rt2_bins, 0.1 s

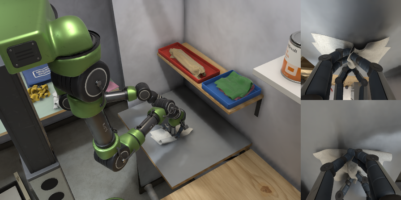R 503 -57 929, -1 0 -100, -100 -7 0, 0, tips 0 -5 146, 12 0 146, -12 7 148. L 494 19 927, 0 -44 -90, 100 1 0, 0, tips 0 6 145, 12 -8 146, -12 -10 146. Base. Camera -50 -884 1997, 35 68 -64, 86 -50 -7

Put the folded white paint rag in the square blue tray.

0 128 128 131 129 128 128 255 128 128 128 128 128 128 128 128 128 128 128 130 129 128 128 255 128 128 128 128 128 128 128 128 128 128 128 128
